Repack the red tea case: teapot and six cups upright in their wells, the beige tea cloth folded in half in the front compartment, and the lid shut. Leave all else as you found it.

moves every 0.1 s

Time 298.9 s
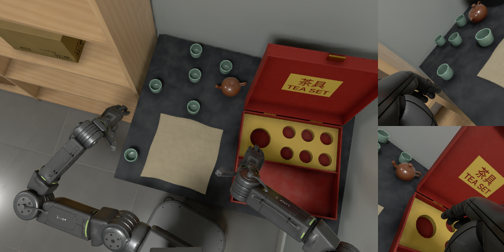C577 R551767280500600500549500587080t513490603i518589604m503590605r489590602l476588586e593701209 L441784318500600500451500413081t513510603i518411604m503410605r489410602l476412586e380764247

R500499499 L500499499
B500500503
B501501512
B502503525
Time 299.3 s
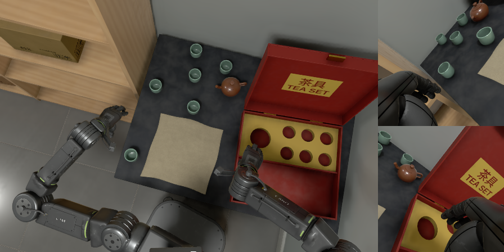C577 R550767281500600500548500588080t513490603i518589604m503590605r489590602l476588586e592701211 L440783317500600500452500412081t513510603i518411604m503410605r489410602l476412586e379764246

R500500499 B502505538
B503506549
B503507559
B504508568
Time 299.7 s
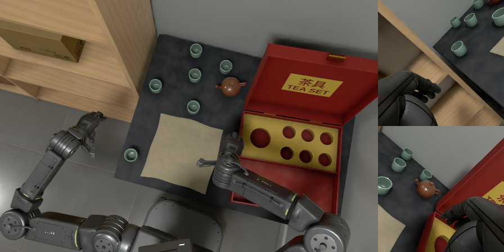C577 R533768292500600500533500594080t513490603i518589604m503590605r489590602l476588586e587701226 L418784310500600500467500406081t513510603i518411604m503410605r489410602l476412586e371764233

B504509575
L501499498 B505509579
B505510581
B505510581
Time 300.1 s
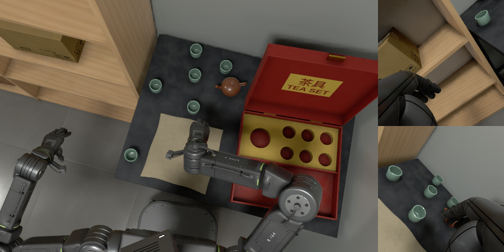C577 R505768302500600500511500599080t513490603i518589604m503590605r489590602l476588586e573701249 L389784294500600500489500401081t513510603i518411604m503410605r489410602l476412586e361764209

B504510580
B504509576
B504508570
B504507561
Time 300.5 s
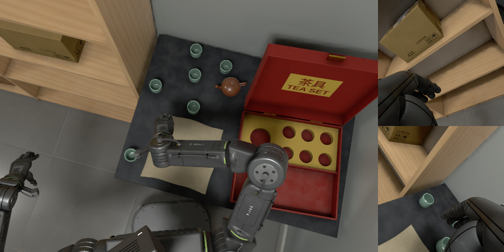C577 R480767306500600500492500600080t513490603i518589604m503590605r489590602l476588586e554701269 L368784276500600500508500400081t513510603i518411604m503410605r489410602l476412586e356764183

B503506552
B502505541
B502503529
B501502515
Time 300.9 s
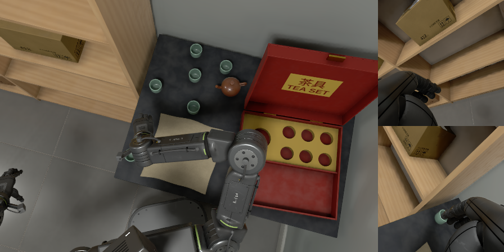C577 R464767305500600500480500598080t513490603i518589604m503590605r489590602l476588586e542701278 L357784262500600500520500402081t513510603i518411604m503410605r489410602l476412586e356764168

hold
hold
hold
hold
hold
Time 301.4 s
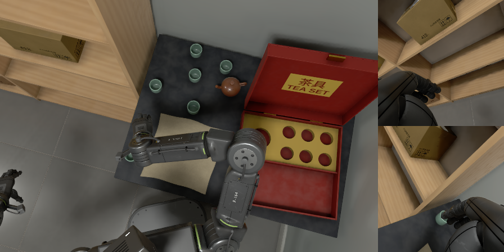C577 R463767305500600500479500598080t513490603i518589604m503590605r489590602l476588586e541701278 L356784261500600500521500402081t513510603i518411604m503410605r489410602l476412586e356764168

R511503507500502500500
R523507516500504500500
R538512528500507500500
R548517536500510500500e534516502
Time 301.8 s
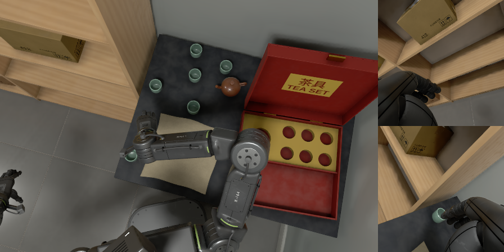C577 R468769309500600500482500598080t513490603i518589604m503590605r489590602l476588586e545703279 L356784261500600500521500402081t513510603i518411604m503410605r489410602l476412586e356764168

R555520542500512500500e536519501
R558522543500513500500e535520500
R560523544501514500500e534522500
R561524544501514500500
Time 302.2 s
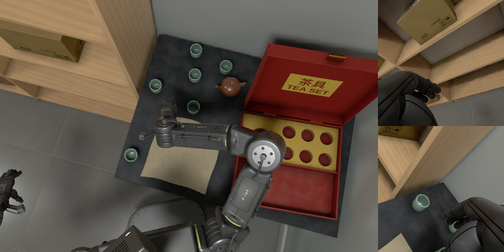C577 R485775322500600499495501600080t513490603i518589604m503590605r489590602l476588586e557709279 L356784261500600500521500402081t513510603i518411604m503410605r489410602l476412586e356764168

R561525544501514500500e535532502
R561525543500513499500e533534501
R562524543500513499500e532537500
R563524543501512499500e530537498
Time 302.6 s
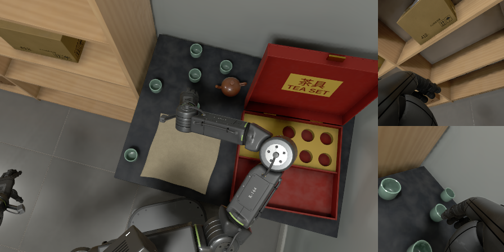C577 R501782334499600499508501600080t513490603i518589604m503590605r489590602l476588586e567718279 L356784261500600500521500402081t513510603i518411604m503410605r489410602l476412586e356764167

R563523542501511499500e529538497
R563523542501510499500e525537497
R564523541501509500500
R564523541501508500500e517532497
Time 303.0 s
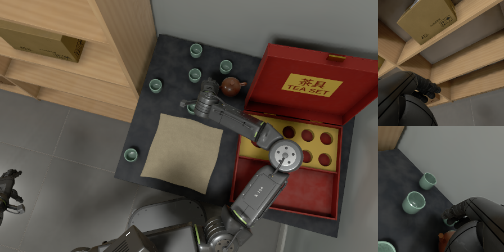C577 R522790348500600499520501598080t513490603i518589604m503590605r489590602l476588586e575729278 L356783261500600500521500402081t513510603i518411604m503410605r489410602l476412586e356764167

R563522541501507500500
R561520539501506500500
R552517533501505499500
R541513525
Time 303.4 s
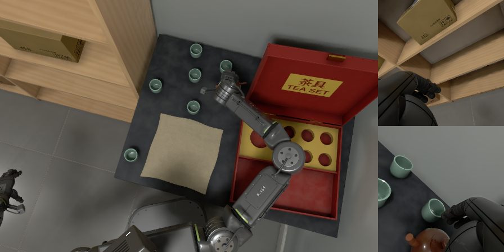C577 R541797360500600499527501596080t513490603i518589604m503590605r489590602l476588586e579737278 L356784261500600500521500402081t513510603i518411604m503410605r489410602l476412586e356764167

R526508516
R513503508501501500500
hold
hold
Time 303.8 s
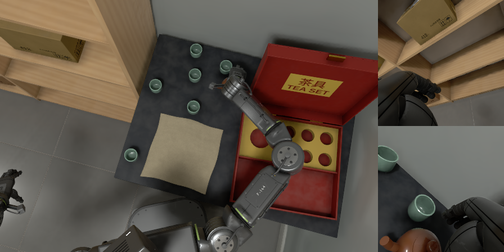C577 R547799364500600500528500596080t513490603i518589604m503590605r489590602l476588586e579739278 L356783261500600500521500402081t513510603i518411604m503410605r489410602l476412586e356764167

hold
R500499500
hold
Rt500499500i500501500
Rt500494498i500507497m500504498r500502499
Rt498487493i500515492m500511494r500508496l500504497
Rt500483489i500518488m500516490r500513492l499508494
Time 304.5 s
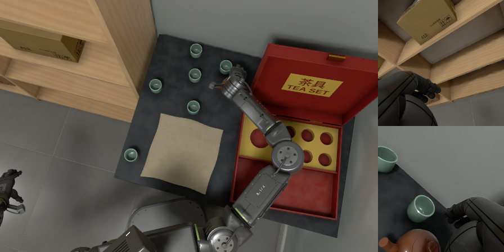C577 R547799365500600500529500596080t512487602i518592603m503592604r489591602l476588586e579739278 L356784261500600500521500402081t513510603i518411604m503410605r489410602l476412586e356764167

Rt501485488i500515488m500516488r500514491l498514488
Ri500508493m500511491r500513490l498515486
Rt500496495i500505494r500509492
Rt500498498i500502497l499505494
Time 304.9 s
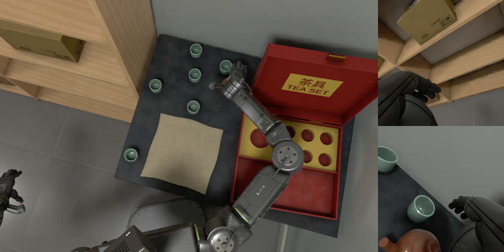C577 R547799365500600500528500596080t513470590i518608592m503609592r489607591l475602574e579739278 L356784261500600500521500402081t513510603i518411604m503410605r489410602l476412586e356764167

hold
R501504499t500505505i500491507m500494505r500493506l502494506
R502512500t500510508i500488509m500489509r500488509l502490511
R502522501t500511508i500488509m500488509r500489509
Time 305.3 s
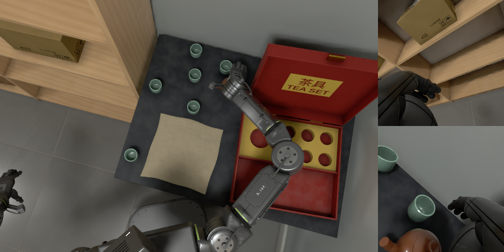C577 R547800365500600500528500596080t513473593i518603596m503605595r489605593l476599577e579739278 L356784261500600500521500402081t513510603i518411604m503410605r489410602l476412586e356764167

R502532501t500508506i500494504m500495504r500495503
R501536500t500505503i500496502m500495503r500496503e493511508
R501534500t500504502i500498501
R501526499i500494502m500495501
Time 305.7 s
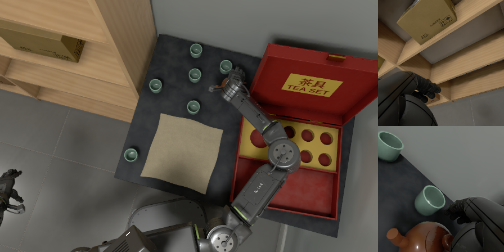C577 R547810365500600500528500596080t513482599i518596600m503597601r489598598l476594581e577742280 L356783261500600500521500402081t513510603i518411604m503410605r489410602l476412586e356764167

Rt500494496i500500501m500499500
Rt500499500i500501500
Rt500508503i500497501m500499501
Rt500525507i500488503m500493502
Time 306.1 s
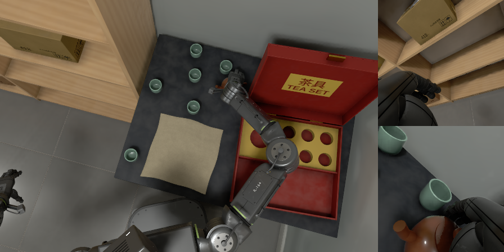C577 R548814365500600500529500596080t513480598i518595601m503596601r489597599l476594581e577744281 L356783261500600500521500402081t513510603i518411604m503410605r489410602l476412586e356764167

Rt500501500i500502499m500501500
hold
Rt500487496
Rt500494498i500502499
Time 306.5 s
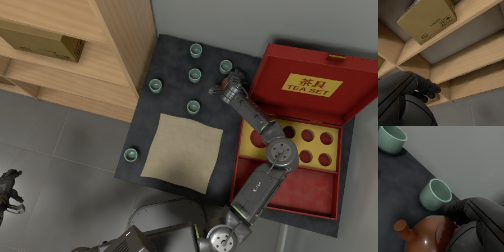C577 R548814365500600500528500596080t513485600i518595601m503596602r489597599l476594581e577744281 L356784261500600500521500402081t513510603i518411604m503410605r489410602l476412586e356764167

R501499499
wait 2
Rt500505503i500496503m500495503r500495503l500496503
hold
Rt500505503i500494503m500495503r500494503l500496503
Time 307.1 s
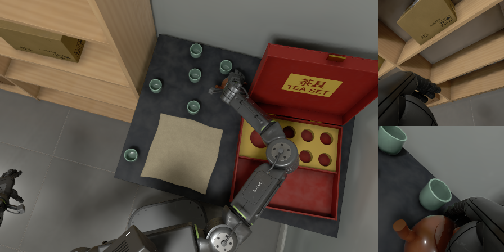C577 R548814365500600500528500596080t513485601i518593602m503593604r489593601l476592583e577744280 L356784261500600500521500402081t513510603i518411604m503410605r489410602l476412586e356764167

Rt500507503i500492503m500495502r500494501l500495504
Rt500506502m500494501r500494501
Rt500505501m500495500r500495500l500495503
Rt500503501i500495500m500495500r500494500l500496502
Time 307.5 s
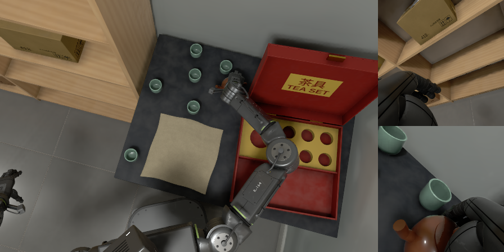C577 R548814365500600500528500596080t513492604i518586605m503587605r490586602l476585587e577744280 L356784261500600500521500402081t513510603i518411604m503410605r489410602l476412586e356764167

Rt500501500i500499500m500495500r500495500l500496502
Rt500505500i500501500m500495500r500495500l500496502
Rt500505501i500498501m500499500r500496500
Rt500514502i500491501m500497500
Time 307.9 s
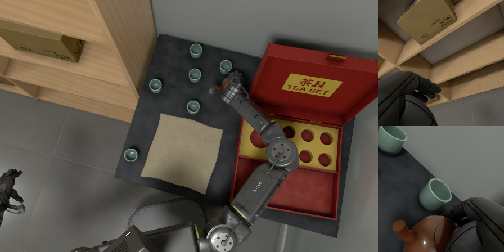C577 R548814365500600500528500596078t513494604i518586605m503584605r490581602l476580590e577744280 L356783261500600500521500402081t513510603i518411604m503410605r489410602l476412586e356764167

Rt500522503i500487502m500494501r500497500
R500493498t500526502i500488501m500493500r500496501
R499483497500498500500i499488501m500491500l500499500
R494471489500495500500i499487501
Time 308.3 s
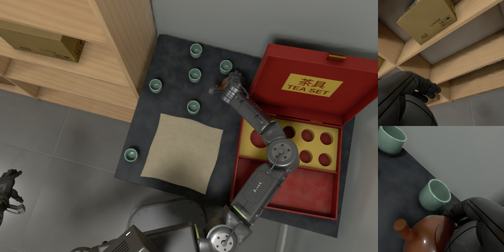C577 R548813365500600500528500596075t514496605i518583605m503584605r489580602l476579590e577743280 L356784261500600500521500402081t513510603i518411604m503410605r489410602l476412586e356764167

R487461476500491500500t499524501
R481456461500486500500r501497500
R478457449500482500500
R481461440499480500500e533493461
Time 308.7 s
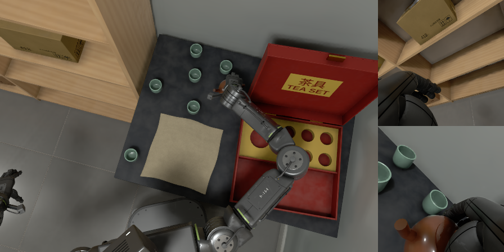C577 R544803358500600500519500598075t514496605i518583605m503584605r489580602l476579590e584740273 L356784261500600500521500402081t513510603i518411604m503410605r489410602l476412586e356764167

R486467433499479500500e535502456
R497476429499479500500e537510448
R509484428499479501500
R524494431499479501500t498524501r501496500
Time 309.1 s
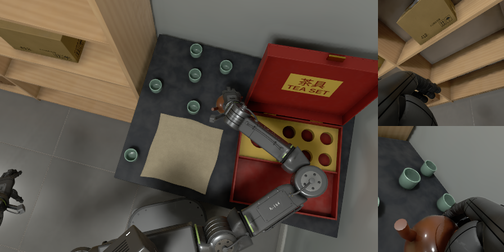C577 R541793336501600500495500600075t514496605i518583605m503584605r489580602l476579590e595742258 L356784261500600500521500402081t513510603i518411604m503410605r489410602l476412586e356764168

R537502437499480501500
R548510446499482500500
R556516455499483500500
R562521464499485500500
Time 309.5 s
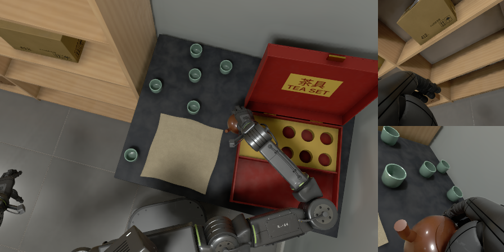C577 R553794318500600500475500597075t513496605i518583605m503584605r490580602l476579590e603757235 L356783261500600500521500402081t513510603i518411604m503410605r489410602l476412586e356764168

R565525471499487500500
R560525478500490500500
R549522485500493500500
R534516491
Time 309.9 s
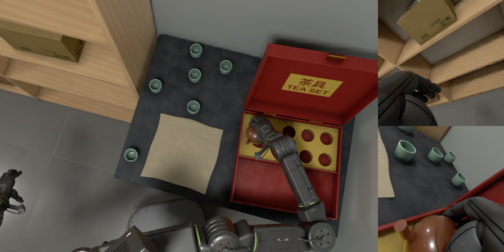C577 R569801311500600500464500593075t513496605i518583605m503584605r490580602l476579590e603765219 L356783261500600500521500402081t513510603i518411604m503410605r489410602l476412586e356764168

R520509495500498499500
hold
hold
hold
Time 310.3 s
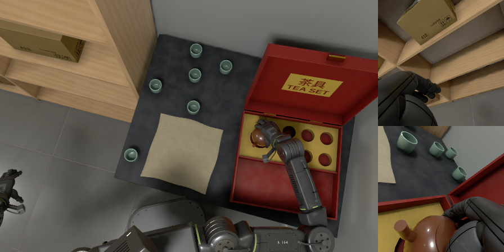C577 R576804310500600500462500592075t513496605i518583605m503584605r490580602l476579590e603766217 L356783261500600500521500402081t513510603i518411604m503410605r489410602l476412586e356764168

hold
hold
R499504500e499504500
R499510500
R499516500
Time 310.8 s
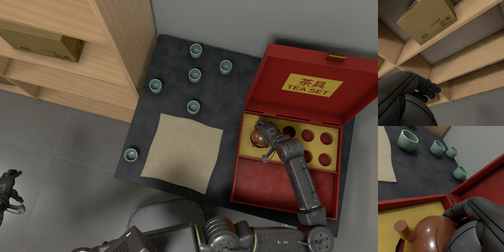C577 R576806310500600500462500592075t513496605i518583605m503584605r490580602l476579590e603767217 L356783261500600500521500402081t513510603i518411604m503410605r489410602l476412586e356764168

R500519499
R500518499
R500516499
R500511499
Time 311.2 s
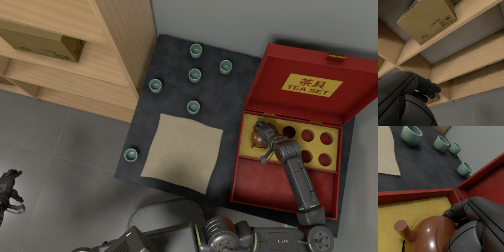C577 R576812310500600500462500593075t513496605i518583605m503584605r490580602l476579590e603767217 L356783261500600500521500402081t513510603i518411604m503410605r489410602l476412586e356764168

hold
hold
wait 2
R500501499t499512501i500494501m501496500r500498500
Rt501500500i500499500m500499500r500499500
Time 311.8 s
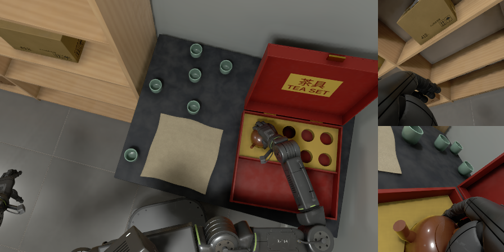C577 R576813310501600500462500593075t512496605i518583605m503584605r490581602l476579590e603767217 L356783261500600500521500402081t513510603i518411604m503410605r489410602l476412586e356764168

Rt500499500i500501500m500501500r500501500l500501500
Rt500499500i500502500m500502500r500502500l501500500
Rt500499500i500502500m500503500r500503500l500501500
Rt500499500i500502500m500503500r500503500l500503499
Rt500493497i500508497m500508498r500512498l500509495
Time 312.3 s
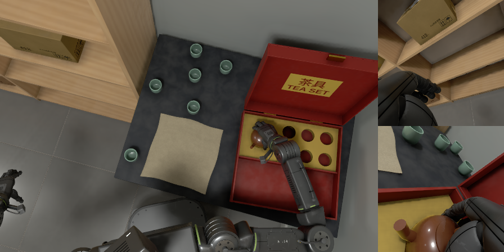C577 R576813310500600500462500593080t513492604i518586605m503587605r489583602l476581590e603767217 L356783261500600500521500402081t513510603i518411604m503410605r489410602l476412586e356764168

Rt500490496i500510496m500509497r500513497l500511493
Rt500492496l500510494
hold
hold
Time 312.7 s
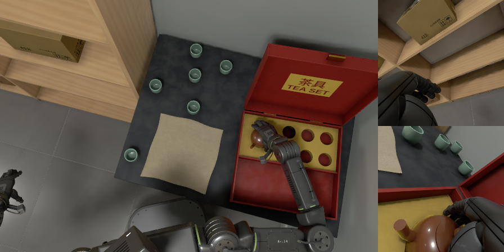C577 R576813310500600500462500593080t513484600i518596601m503596602r489596599l477591584e603767217 L356783261500600500521500402081t513510603i518411604m503410605r489410602l476412586e356764168

Rt501499499l500503498
R500493500
R500482500t500499500
R498472501500499500500t499500500e500500503
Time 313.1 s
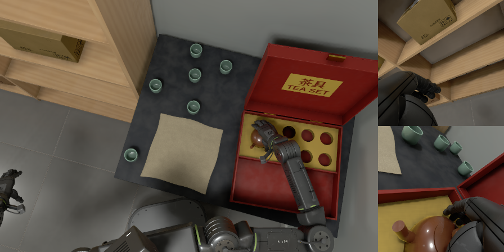C577 R576812310500600500462500593080t514483599i518596601m503596602r489596599l477594582e603767217 L356783261500600500521500402081t513510603i518411604m503410605r489410602l476412586e356764168

R494467502500497500500
R483466506500494500500
R468467513500491500500
R452472520500487500500
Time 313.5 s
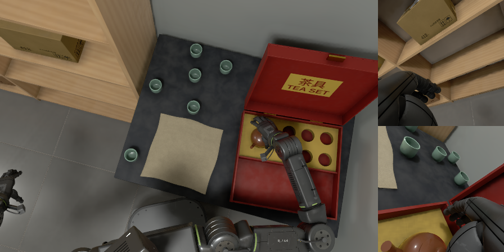C577 R572802311500600500458500591080t513483600i518596601m503596602r489596599l477594581e603765220 L356783261500600500521500402081t513510603i518411604m503410605r489410602l476412586e356763168

R441481526500484500500
R435490529500482501500
R433498530500481501500
R432504530500481501500
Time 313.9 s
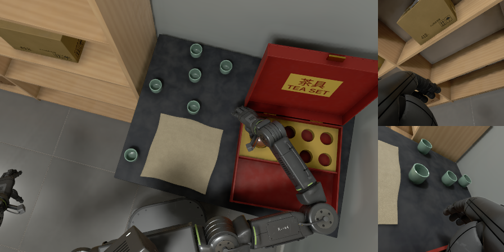C577 R554797320501600499442501582080t513483600i518596601m503596602r489596599l477594581e603755237 L356783261500600500521500402081t513510603i518411604m503410605r489410602l476412586e356763168

R431508531500481501500
R431510531501481501500
R431512532501482501500
R432512531501483501500
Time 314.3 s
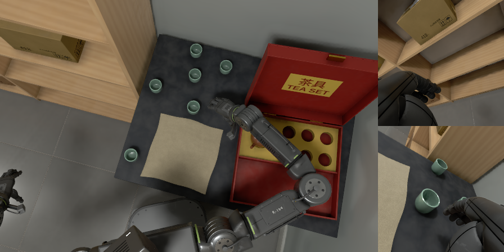C577 R533800330501600499427501569080t513483600i518596601m503596602r489596599l477594581e595744258 L356784261500600500521500402081t513510603i518411604m503410605r489410602l476412586e356763168

R434512531501485501500
R440511528501487501500
R451509524501490501500
R465507516
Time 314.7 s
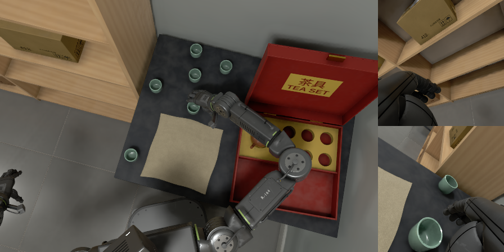C577 R514803339500600499418501557080t513483600i518596601m503596602r489596599l477594581e583741275 L356784261500600500521500402081t513510603i518411604m503410605r489410602l476412586e356764167

R480504509
hold
hold
hold
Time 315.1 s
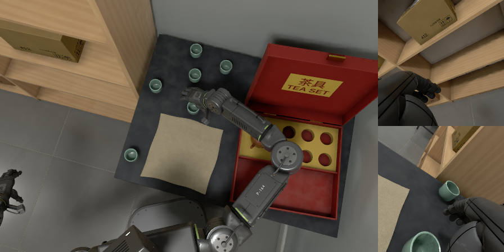C577 R509804342500600500417500555080t513483600i518596601m503596602r489596599l477594581e579741278 L356783261500600500521500402081t513510603i518411604m503410605r489410602l476412586e356764167

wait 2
Rt500501501i500498501m501499500r500494502
R501499499500499500500t500503502i501496502m501497501r500465500l501482508
Rt500506503i502494503m502495503r501442479l504453503e498496501
Rm501495503r502448462l506442480
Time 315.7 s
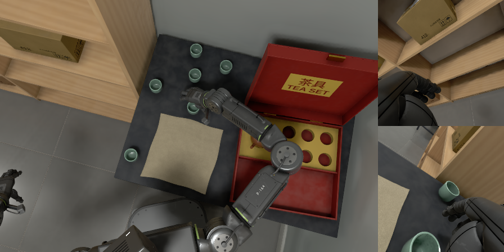C577 R509804342500600500416500555080t513486601i519592603m504594603r490561598l478573590e579741278 L356784261500600500521500402081t513510603i518411604m503410605r489410602l476412586e356764167

Rt500504502m501496502r501473459l504459462
Rl502484468
hold
Rr501500496
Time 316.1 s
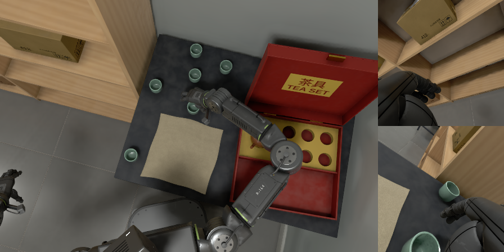C577 R509804342500600500416500554080t512489603i520590604m505590605r491534557l482532553e578740279 L356784261500600500521500402081t513510603i518411604m503410605r489410602l476412586e356764167

Rl501500498
R500505499t500505501i500491501m500494500r500500499l500501497
R500513498t500511501m500489500l500501498
R501522498t500508501i500493501m500494500
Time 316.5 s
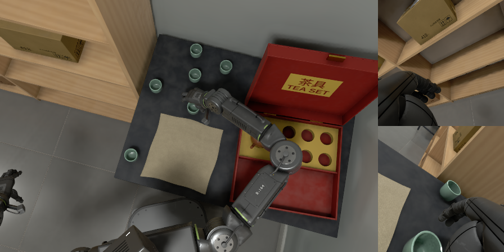C577 R509806342500600500416500554072t513497604i520581605m505582605r492534556l482533550e578741279 L356784261500600500521500402081t513510603i518411604m503410605r489410602l476412586e356764167

R501527498t500506500i500496500m500494500
R501524499t500504500i500496500m500498500
Rt500511501i500493500m500494500r500500498l501500498
Rt500499500i500501500m500499500r501500500l501500500
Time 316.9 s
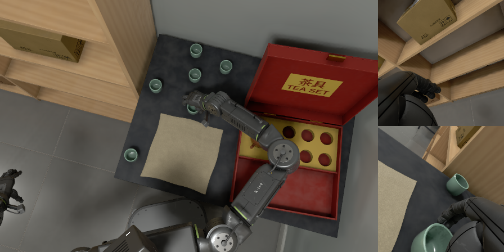C577 R509813342500600500416500554059t513505605i520575605m505577605r492534555l482533549e577744280 L356784261500600500521500402081t513510603i518411604m503410605r489410602l476412586e356764167

Rt500498500i500502500r500500501
Rr500500501l500500501
hold
Rt500499500
Rt500504500i500495500m500495500
Rt500504500
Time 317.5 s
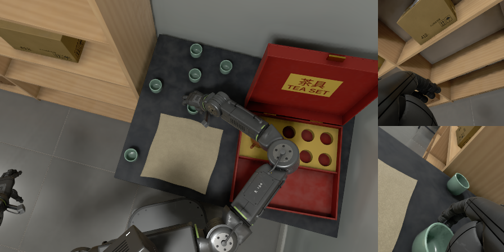C577 R509813342500600500416500554064t512501605i520577605m505577605r492534556l482533550e577744280 L356784261500600500521500402081t513510603i518411604m503410605r489410602l476412586e356764167

Ri500495500m500495500
Rt500504500i500495500m500495500
Ri500495500m500495500
Rt500504500i500495500m500495500
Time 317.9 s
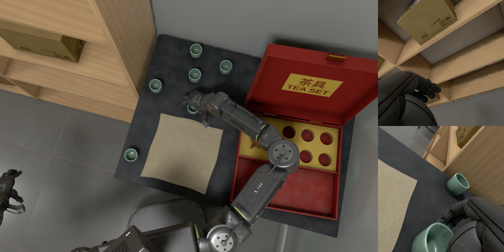C577 R509813342500600500416500554053t513506605i520571605m505571605r492534556l482533550e577744280 L356784261500600500521500402081t513510603i518411604m503410605r489410602l476412586e356764167

Rt500503500i500495500m500495500
Rt500504500i500495500m500495500
Rt500499500i500495500m500501500
Rt500502500i500499500m500499500
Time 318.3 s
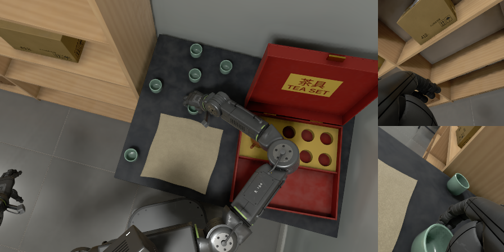C577 R509813342500600500416500554047t513507605i520566605m505568605r492534556l482533550e577744280 L356784261500600500521500402081t513510603i518411604m503410605r489410602l476412586e356764167

Rt500510499i499497499m500496499r500500498l500500499
Rt501518498i499494499m500492498l500500498
R501495499501501500500t501519498i499492499m500491498r500500497
R502486499t501519497i499490499m500489498l501500498
